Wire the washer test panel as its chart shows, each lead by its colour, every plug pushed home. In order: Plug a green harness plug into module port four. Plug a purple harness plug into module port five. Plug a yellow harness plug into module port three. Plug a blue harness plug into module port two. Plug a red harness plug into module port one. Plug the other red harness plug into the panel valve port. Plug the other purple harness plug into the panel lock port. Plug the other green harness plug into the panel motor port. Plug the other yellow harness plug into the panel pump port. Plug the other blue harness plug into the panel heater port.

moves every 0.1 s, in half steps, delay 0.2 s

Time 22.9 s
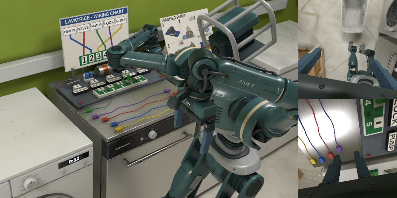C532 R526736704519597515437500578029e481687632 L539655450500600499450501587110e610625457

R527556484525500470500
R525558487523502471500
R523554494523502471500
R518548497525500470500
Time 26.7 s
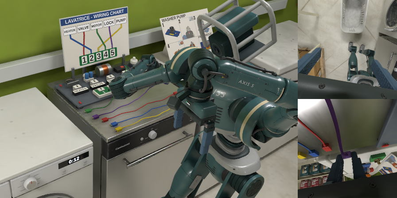C532 R542754709547580538437500578019e485713620 L539655450500600499450500587110e610625457

R441464520477500529500
R441472520477500529500
R439478521477500529500
R437482521477500529500
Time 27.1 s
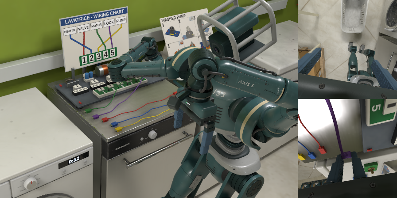C532 R530745713527594522437500578019e483700633 L539655450500600499450500587110e610625457

R436488524477500529500
R438494523477500529500
R440500523477500531500
R445504519477500531500
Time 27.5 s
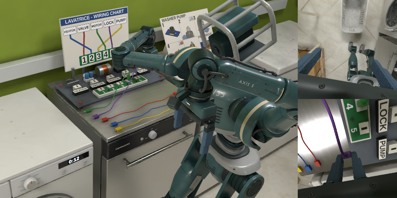C532 R516742718506600504437501578019e486690645 L539655450500600499450500587110e610625457

R455510516477500529500
R467516515477500529500
R480520512477500531500
R492522508477500531500
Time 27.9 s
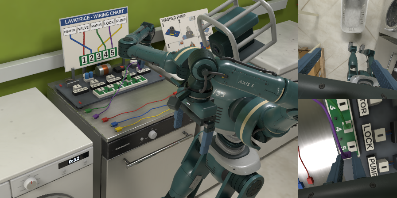C532 R506744721487598489437500578019e491686654 L539655450500600499450500587110e610625457

R500522508477500529500
R503518505478500527500
R503510503488502516500
hold
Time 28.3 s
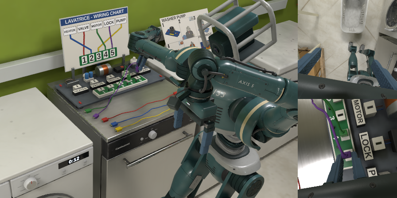C532 R505749723463588470437500578019e505683670 L539655450500600499450500587110e610625457

hold
hold
R502506499500498500500
R502512499
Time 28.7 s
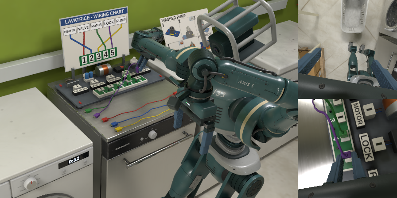C532 R505749723461587469438500578019e506683671 L539655450500600499450500587110e610625457

R500514500
R500514500498500501500
R501514502
R501514502
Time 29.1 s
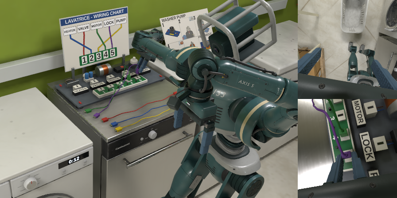C532 R505752723461586468437500578019e507683671 L539655450500600499450500587110e610625457

R500512500
R499512498
R500514500
R500516500
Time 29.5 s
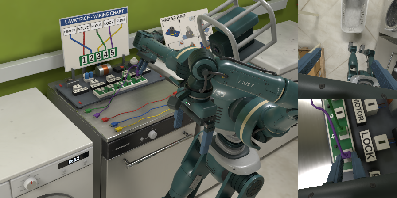C532 R505755724461586468437500578019e508683672 L539655450500600499450500587110e610625457

R500522500
R500526500
R500520500
R500516500
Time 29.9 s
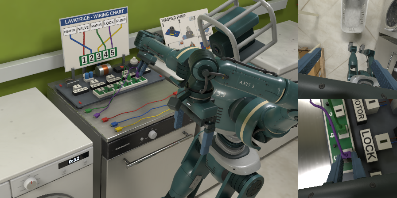C532 R505757723460586468437500578019e510684673 L539655450500600499450500587110e610625457

R500506500
R500498500
R500496500
hold
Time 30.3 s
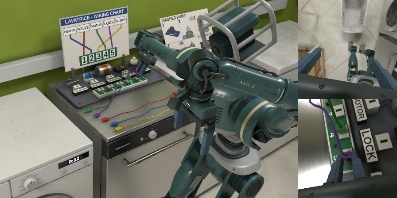C532 R505757724461586468437500578019e509684673 L539655450500600499450501587110e610626457

hold
R500496500500500500511
hold
hold
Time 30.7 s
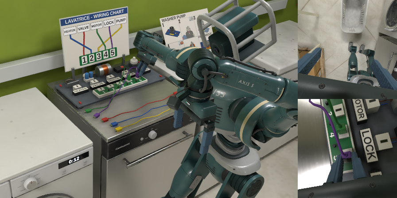C532 R505757724461586468437500578022e509684673 L539655450500600499450501587110e610625457

hold
R505488503
R510468508
R514446507
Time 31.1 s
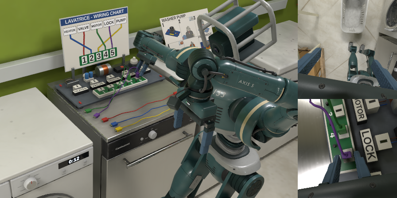C532 R506756724461586468437500578030e509684673 L539655450500600499450501587110e610625457

R514428498
R512420482
R506422461
R499430442491512498500e458476460 Le498500501
